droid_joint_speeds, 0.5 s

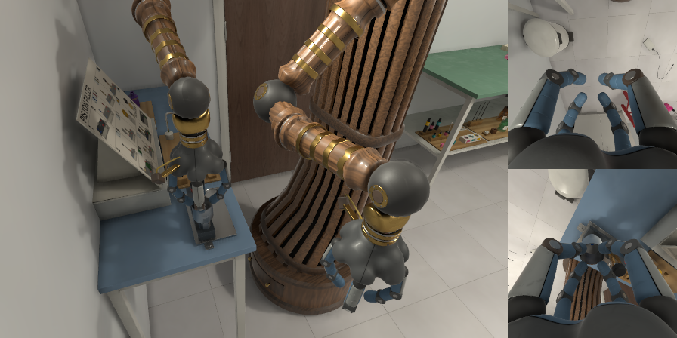R joints 0 78 -110 82 80 -69 -162, 594 175 945, 0 -1 -100, -38 -92 0, 37, tips 0 -28 179, 29 0 179, 0 28 178, -29 0 178. L joints -27 41 99 115 -43 -104 -56, 415 546 924, -1 -2 -100, -86 -50 2, 40, tips 0 30 179, 30 0 179, 0 -30 179, -30 0 179. Torso joints 511. Base. Camera 775 732 1514, -40 -66 -63, -86 51 2

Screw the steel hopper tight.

[0.04, -0.18, 0.19, -0.04, -0.18, -0.16, 0.87, 0.81, 0.000, 0.000, 0.000, 0.000, 0.000, 0.000, 0.000, 0.000, 0.000, -0.002, 0.000, 0.002, 0.01, 0.00, -0.01, -0.01, -0.01, 0.00, 0.00, 0.79, 0.000, 0.000, 0.000, 0.000, 0.000, 0.000, 0.000, 0.000, 0.000, 0.000, 0.000, 0.000, -0.003, 0.000, 0.000, 0.000]
